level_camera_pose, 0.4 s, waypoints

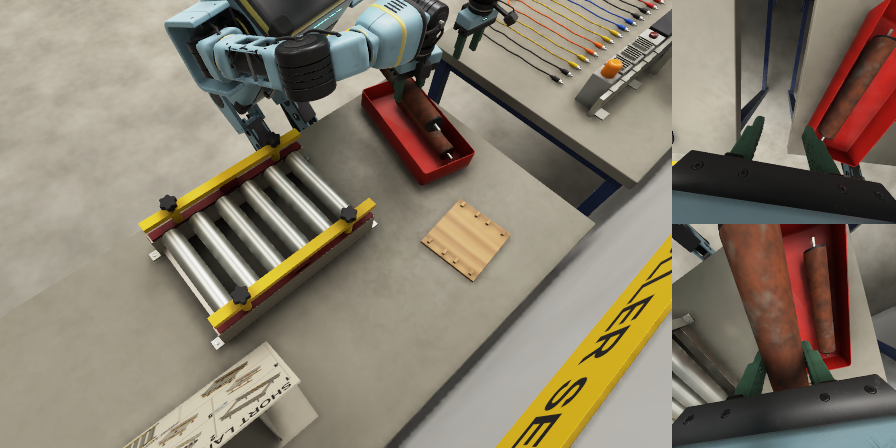R 202 718 782, 0 100 -1, 90 0 44, 47. L 384 733 974, 0 100 0, -81 0 -59, 54. Base. Camera 1716, 3 87 49, 100 -3 0
R551679445500600499590500544047 L596683493500600500419500441054 B500500500

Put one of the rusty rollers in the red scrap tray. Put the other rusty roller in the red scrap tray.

R550679445500600499590500544037 B504522506
